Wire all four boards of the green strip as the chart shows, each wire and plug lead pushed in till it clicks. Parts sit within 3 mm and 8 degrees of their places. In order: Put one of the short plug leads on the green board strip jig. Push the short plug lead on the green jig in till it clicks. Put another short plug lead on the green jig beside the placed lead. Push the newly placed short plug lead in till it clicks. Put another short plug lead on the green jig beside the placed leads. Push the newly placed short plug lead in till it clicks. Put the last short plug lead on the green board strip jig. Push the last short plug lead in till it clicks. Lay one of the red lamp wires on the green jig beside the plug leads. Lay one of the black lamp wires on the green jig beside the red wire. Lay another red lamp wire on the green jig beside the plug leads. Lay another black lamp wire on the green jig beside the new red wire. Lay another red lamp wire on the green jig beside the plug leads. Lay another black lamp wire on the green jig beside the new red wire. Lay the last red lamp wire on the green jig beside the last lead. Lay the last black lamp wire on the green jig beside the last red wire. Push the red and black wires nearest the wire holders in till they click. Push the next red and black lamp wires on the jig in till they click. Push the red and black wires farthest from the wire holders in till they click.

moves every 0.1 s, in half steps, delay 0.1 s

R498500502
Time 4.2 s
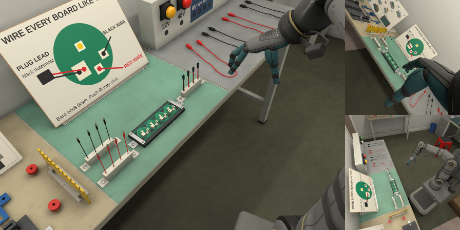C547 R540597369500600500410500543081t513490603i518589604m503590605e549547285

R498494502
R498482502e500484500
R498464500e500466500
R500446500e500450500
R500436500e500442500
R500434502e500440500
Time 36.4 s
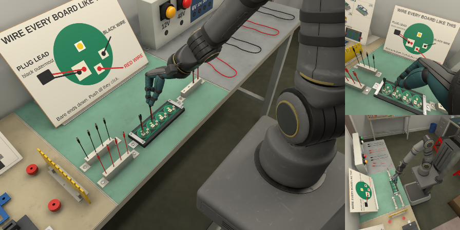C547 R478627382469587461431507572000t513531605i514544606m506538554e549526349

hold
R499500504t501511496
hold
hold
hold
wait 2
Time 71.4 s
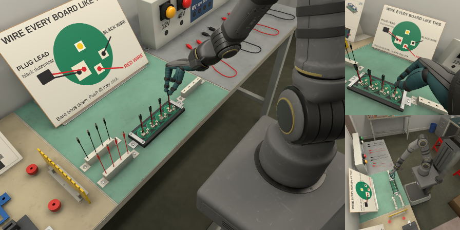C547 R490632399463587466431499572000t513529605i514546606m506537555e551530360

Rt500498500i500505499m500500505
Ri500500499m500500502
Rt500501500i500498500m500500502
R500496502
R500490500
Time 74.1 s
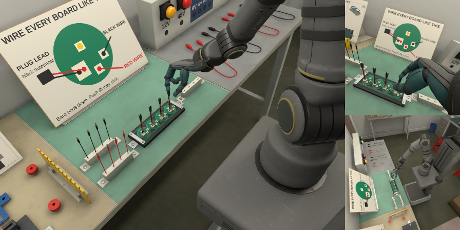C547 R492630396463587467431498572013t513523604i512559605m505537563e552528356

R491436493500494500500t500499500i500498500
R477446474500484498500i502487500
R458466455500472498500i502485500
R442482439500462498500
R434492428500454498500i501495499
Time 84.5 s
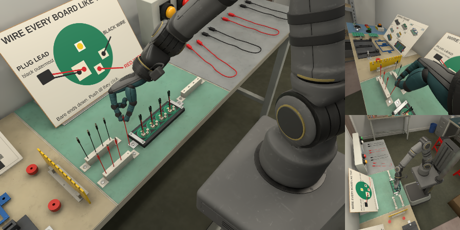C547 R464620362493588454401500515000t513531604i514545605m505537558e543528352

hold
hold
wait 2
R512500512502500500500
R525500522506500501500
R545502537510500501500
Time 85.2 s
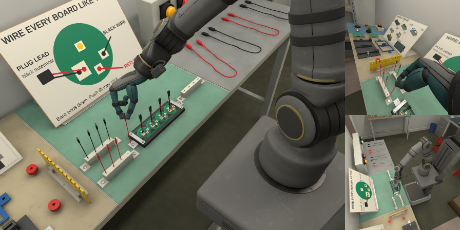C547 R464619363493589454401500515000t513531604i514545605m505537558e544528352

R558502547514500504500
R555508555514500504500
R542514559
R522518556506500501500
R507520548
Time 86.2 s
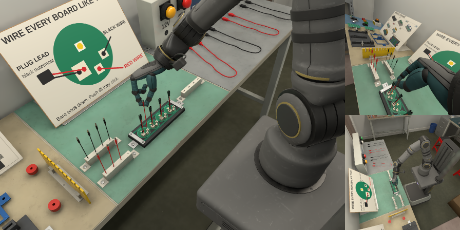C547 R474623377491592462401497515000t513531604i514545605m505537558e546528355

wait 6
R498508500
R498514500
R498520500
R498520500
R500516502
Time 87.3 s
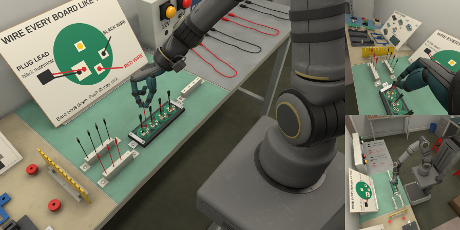C547 R474624377491592462401497515000t513531604i514545605m505537558e546529356

R500514502
hold
hold
R500502500
hold
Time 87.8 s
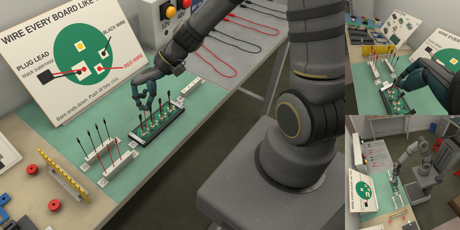C547 R474627377491592462401497515000t513531604i514545605m505537558e545530358

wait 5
R500502502
R500504502
hold
hold
hold
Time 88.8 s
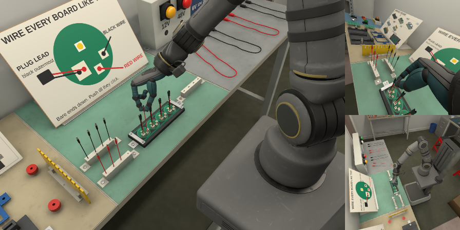C547 R474628377491592462401497515000t513531604i514545605m505537558e545530358

hold
Rt500502500i500498500
Rt500499500i500499500
R500500500i500501500
Rt500498500i500501499
Rt500498500i500504500
Ri499507500
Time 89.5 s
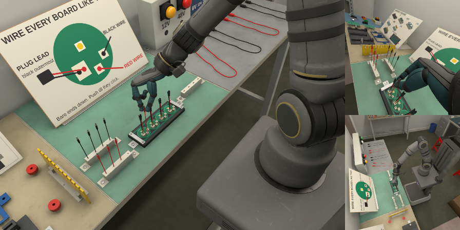C547 R474628377491592462401497515000t513529605i514544606m505537558e545530359

Rt500492500i498517500m500500502
Rt500492500i499515499m500500503
Rt500495500i499509499
Rm500500502
Ri500499500
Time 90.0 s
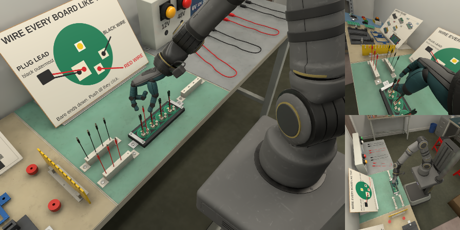C547 R474628377491592462401497515014t513521605i513558605m505537561e545530359

Rm500500501
R500492502
R501476504
R495462505
R483456506498500500500
R462462500494500499500
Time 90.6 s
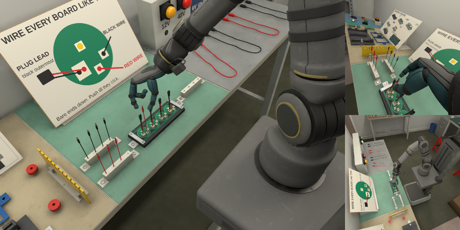C547 R474625377491592462401497515013t513521605i513558605m505537562e546529357

R436474495490500499500
R413490487484500498500
R395502485482500497500
R395518483484500498500
R411538485
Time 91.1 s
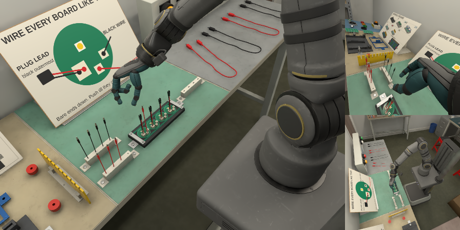C547 R462621376492589455401499515013t513521605i513558605m505537562e541532360

R433550488494502501500
R454552493
R472540498
R486524498
hold
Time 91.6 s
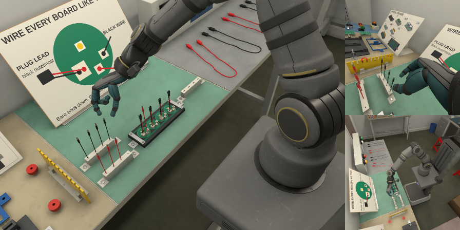C547 R449629373493587451401500515013t513521605i513558605m505537562e532539368

hold
R500502502500500500500
hold
hold
hold
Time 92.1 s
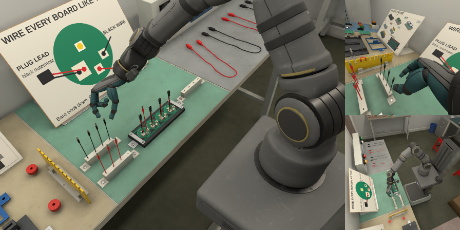C547 R448630373492587451401500515013t513521605i513558605m505537562e531540368

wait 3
R502502486t500506500i500495500
R502506476
R502506476i500495500
R500504484t500505500i500495500
Rt500505500i501495500
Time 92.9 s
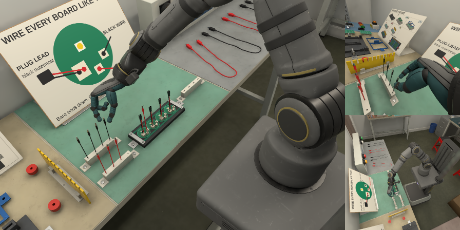C547 R448631370492587451401500515006t513527605i513553605m505537562e532540368

Rt500505500i501495500
Rt500505500i501495500
Rt500505500i500495500
Rt500505500i500495500
Rt500503499i500497499
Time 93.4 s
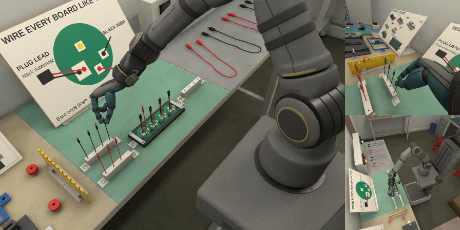C547 R448631370492587451401500515000t513532605i514547606m505537562e532540368

Rt500504498i501496498m500500498
Rt500503498i501496498
Ri500499498m500500497
Ri500500499
hold
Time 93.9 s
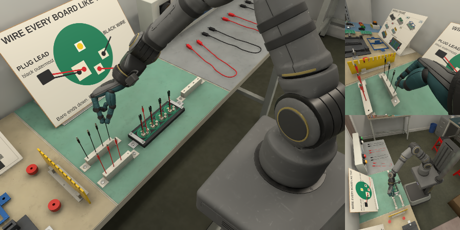C547 R448631370492587451401500515000t513532605i514545606m505537560e532540368

hold
hold
R502488500
R502474500
R502454500
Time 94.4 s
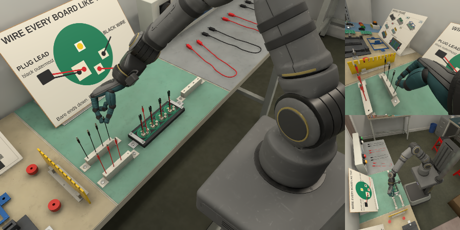C547 R448630370492587451401500515000t513533604i514546605m505537559e532540368

R502440502
R508440511
R517448521
R517466521
hold
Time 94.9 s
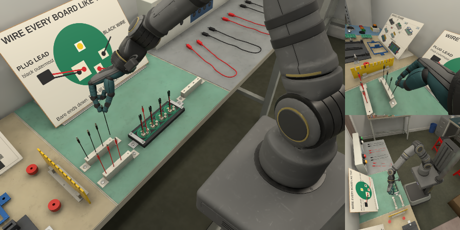C547 R449621371492587451401500515000t513533604i514546605m505537559e534536363

R505492507
hold
hold
hold
R515500506502500500500
R532500515504500499500
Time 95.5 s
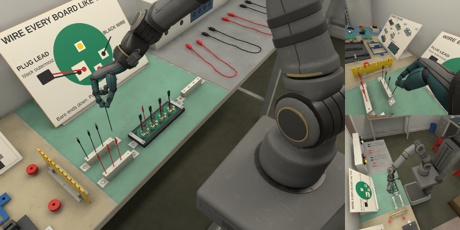C547 R450619372492587451401500515000t513533604i514546605m505537559e536535362

R561502527510500499500
R584504535512500500500
R596508534512500500500
R599514527510498499500
R583518514
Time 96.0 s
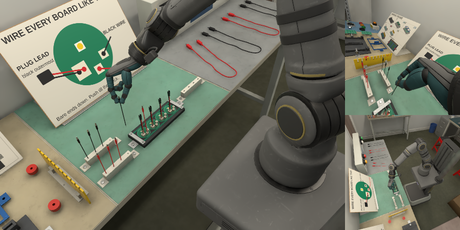C547 R461620377492590456401499516000t513533604i514546605m505537559e541532360

R564520505
R540516502
hold
Rt501503499i500496499m500500499
hold
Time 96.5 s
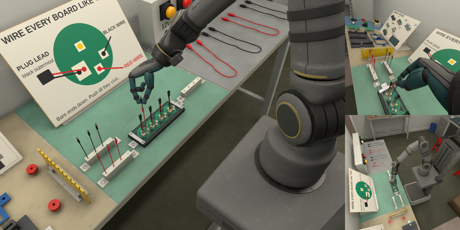C547 R473623379493591459401499515000t513533604i514546605m505537559e545530357

hold
hold
hold
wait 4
R498506502
R496514501
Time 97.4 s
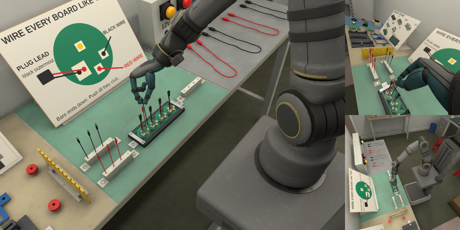C547 R473623379493591459401499515000t513533604i514546606m505537558e545530357

R494518501
R496520501
R498518502
R500514502
R500508502
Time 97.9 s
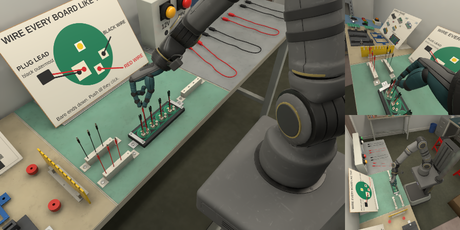C547 R473626379493591458401499515000t513533604i514546606m505537558e544531360

hold
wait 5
R500496500
R500492500
R500480500
R500472500
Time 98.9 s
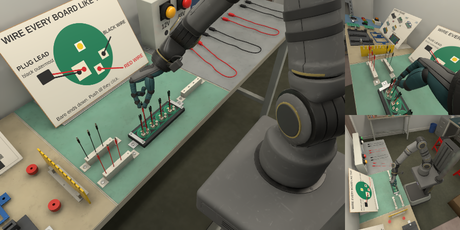C547 R473627379493591459401499515000t513533604i514546606m505537558e544531360

R500474502
hold
hold
hold
hold
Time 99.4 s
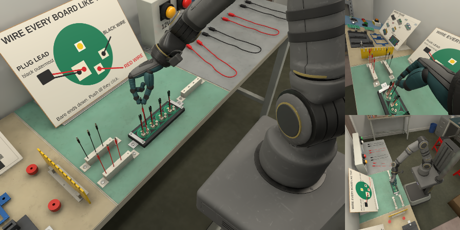C547 R473623379493591459401499515000t513533604i514546606m505537558e545530358

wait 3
R500506500
R500514502
R500520502
R500520502
R500518502
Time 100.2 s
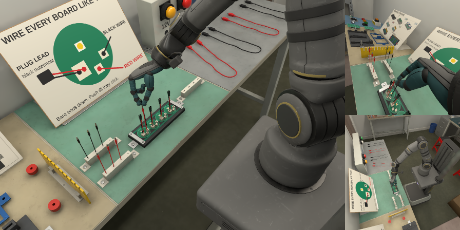C547 R473625379493591458401499515000t513533604i514546606m505537558e545530359

R500514502
hold
hold
hold
R502500500
hold
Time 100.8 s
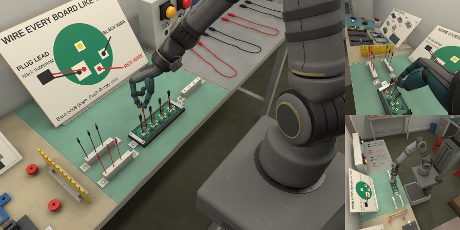C547 R473627379493591458401499515000t513533604i514546606m505537558e544531361

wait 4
R500502500
R500504500
hold
hold
hold
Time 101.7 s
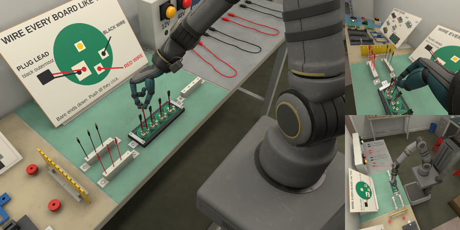C547 R473628379493591458401499515000t513533604i514546606m505537558e544531361

R500500502
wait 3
Rt500502500i501497499
Rt500501500i500499500
Rt500499500i500501500
hold
Rt500498500i500502500
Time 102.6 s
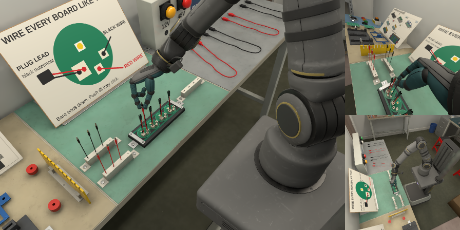C547 R473628379493591458401499515000t513532605i514547606m505537558e544532361

Rt500497500i499503500
Rt500494500i499506500m500500501
Rt500491500i499510500m500500502
hold
Ri500505500m500500502
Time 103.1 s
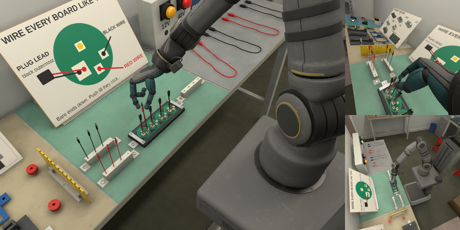C547 R473628379493591459401499515005t513527605i513552606m505537559e544532361

Rm500500502
hold
Rt500499500
Rm500500501
R500498502
R499484504
R499468504
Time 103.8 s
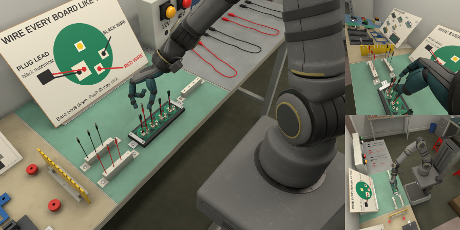C547 R473628379493591458401499515013t513521604i513557606m505537562e544532361

R495458495
R487456482
R472468457496500499500
R459482433494500499500
R446496413490500499500
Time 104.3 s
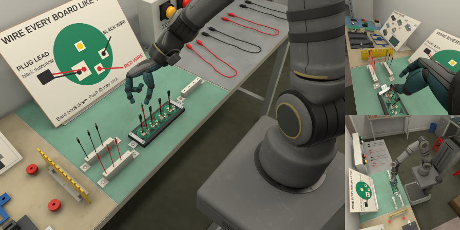C547 R471621377493591458401499515013t512521604i513557606m505537562e545529356

R441506404490502501500
R446526411
R456544427
R469552447498500500500
R481548467
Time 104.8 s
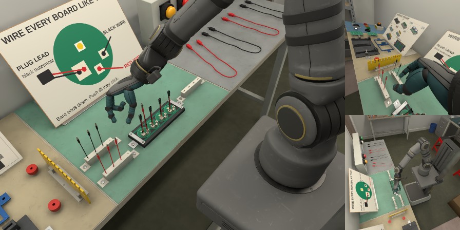C547 R461624361493588454401500515013t512521604i513557606m505537562e541530355

R491532480
R495518491
hold
hold
hold
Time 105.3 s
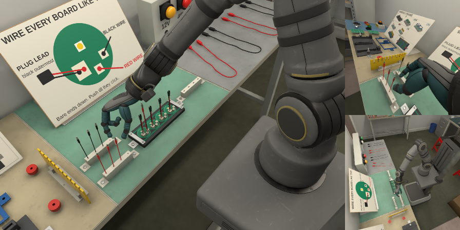C547 R458630356493588454401500515013t512521604i513557606m505537562e538532359

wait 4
R499502490t500505500i500494500
R499506478
R499506478t500505500i500494500
Rt500505500i501493500
R499502494t500504500i501494500
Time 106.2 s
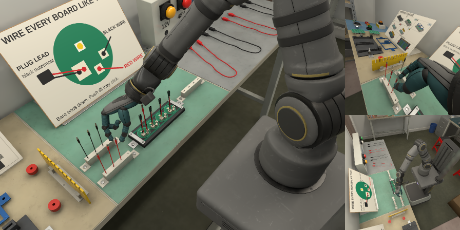C547 R458631354493588454401500515006t513526605i513552606m505537562e538532359

Rt500504500i501493500
Rt500505500i501494499
Rt500505500
Rt500501499
Rt500503498i500495498m500500499
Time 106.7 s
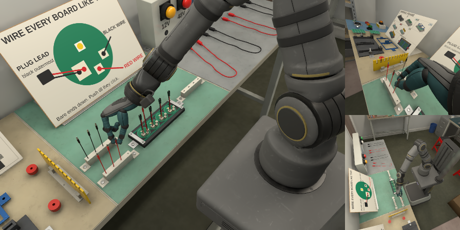C547 R458631353493588454401500515000t513530605i514545606m505537562e538532359

Rm500500498
Rt501505499m500500497
Rt501505499
hold
hold
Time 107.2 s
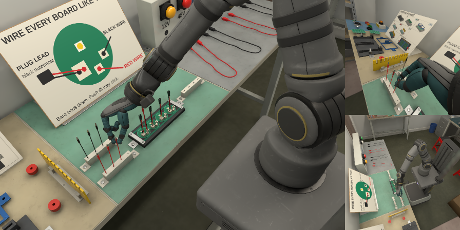C547 R458631353493588454401500515000t513530604i514544605m505537560e538533359

R502488500
R502474500
R502454500
R502440502
R508440511
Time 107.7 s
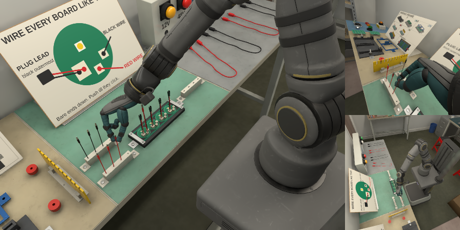C547 R458628353493588454401500515000t513530604i514544605m505537559e539531357

R515448520
R517466521
hold
hold
hold
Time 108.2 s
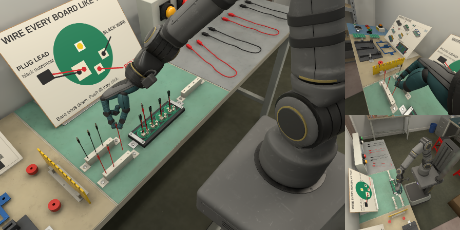C547 R460619355493588454401500515000t513530604i514544605m505537559e543528350

hold
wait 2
R512500514
R528500530502500500500
R553500554504500499500
R570500573506500499500
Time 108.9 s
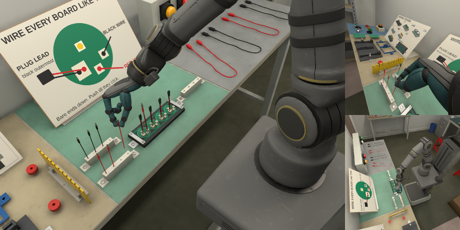C547 R462619357493588454401500515000t513530604i514544605m505537559e543527350

R584502589
R586504600
R576508600
R559512594
R535518578
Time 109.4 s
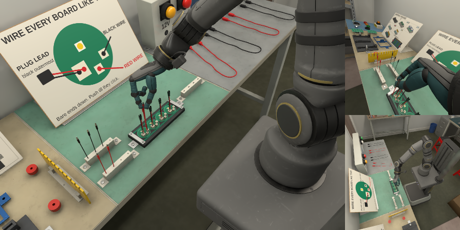C547 R476620373493590456401500515000t513530604i514544605m505537559e547527351

R515522561
R504518539
R499510522
hold
hold
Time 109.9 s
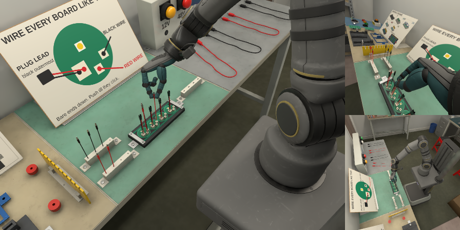C547 R480623384494590456401500515000t513530604i514544605m505537559e547530359

hold
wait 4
R500508500
R498514500
R498520500
R498520500
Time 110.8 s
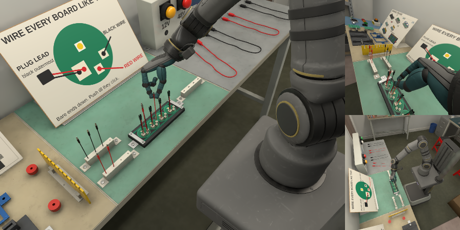C547 R480624384493590456401500515000t513530604i514544605m505537559e547530359

R498516500
R500514500
hold
hold
hold
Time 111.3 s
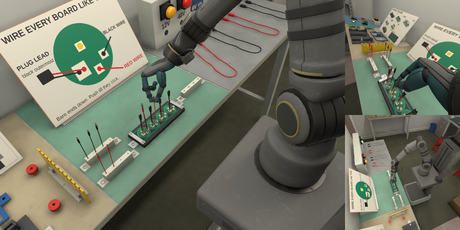C547 R480627384494590456401500515000t513530604i514544605m505537559e546531362

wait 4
R500502502
R500504502
hold
hold
hold
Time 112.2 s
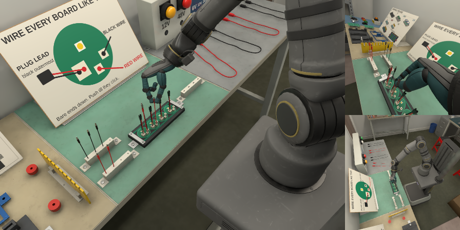C547 R480628384493590456401500515000t513530604i514544605m505537559e546532362

R500500500
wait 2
Rt500502500i500498500
Rt500499500i500499500
Ri500501500
Rt500498499i500501499
Rt500498500i499504500
Rt500498500i499506500
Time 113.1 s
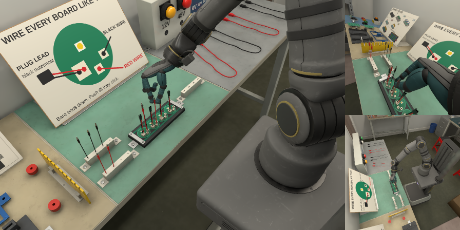C547 R480628384493590456401500515000t512528605i514543605m505537559e546532362

Rt500492500i498517500m500500501
Rt500492500i498518500m500500502
Rt500495500i499511499
Ri500503499m500500502
Rt501501500
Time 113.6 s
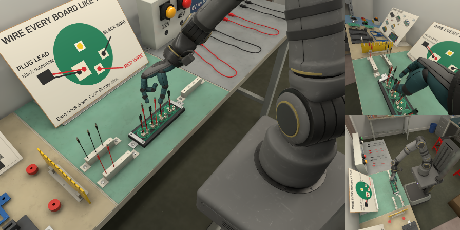C547 R480628384493590456401500515015t512520605i512558606m505537561e546532362

hold
R500492502
R499476504
R493462503
R482454499
R459462488498498500500
